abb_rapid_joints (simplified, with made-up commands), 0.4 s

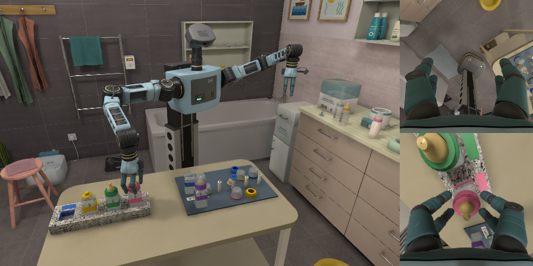R joints 63 101 -79 91 -85 75 37, 335 -592 127, 0 0 -100, -67 74 0, 48, tips 19 -33 131, 19 32 131, -19 33 131, -19 -32 131. L joints 130 70 -106 99 -73 110 -29, 428 364 369, 0 0 -100, 52 -86 0, 112, tips 19 66 131, 19 -66 131, -19 -66 131, -19 66 131. Torso joints 721. Base. Camera 1149 -941 757, -68 60 -42, 66 75 0
T_ROB_R: MoveAbsJ [63.1,101.0,-78.8,90.7,-85.0,74.8,37.3], v10, fine, tool0;
T_ROB_R: g_MoveTo 48.4;
T_ROB_R: Set_thumb [19.0,-32.6,130.7];
T_ROB_R: Set_index [18.6,32.0,130.7];
T_ROB_R: Set_middle [-18.6,32.5,130.6];
T_ROB_R: Set_ring [-18.6,-32.1,130.8];
T_ROB_L: MoveAbsJ [129.9,69.8,-105.6,99.0,-72.9,109.5,-28.7], v10, fine, tool0;
T_ROB_L: g_MoveTo 111.7;
T_ROB_L: Set_thumb [18.6,66.1,131.0];
T_ROB_L: Set_index [18.6,-66.1,131.1];
T_ROB_L: Set_middle [-18.6,-66.1,131.0];
T_ROB_L: Set_ring [-18.6,66.1,131.0];
Set_torso [721.1];
Set_base [0.0,0.0,0.0];

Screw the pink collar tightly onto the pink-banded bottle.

T_ROB_R: MoveAbsJ [64.3,101.0,-79.7,90.8,-85.3,74.9,-26.4], v20, fine, tool0;
T_ROB_R: g_MoveTo 49.0;
T_ROB_R: Set_thumb [19.0,-32.8,130.7];
T_ROB_R: Set_index [18.6,32.9,130.7];
T_ROB_R: Set_middle [-18.6,33.3,130.6];
T_ROB_R: Set_ring [-18.6,-32.7,130.8];
T_ROB_L: MoveAbsJ [129.9,69.8,-105.6,99.1,-73.0,109.5,-28.7], v10, fine, tool0;
Set_base [0.0,0.1,0.0];
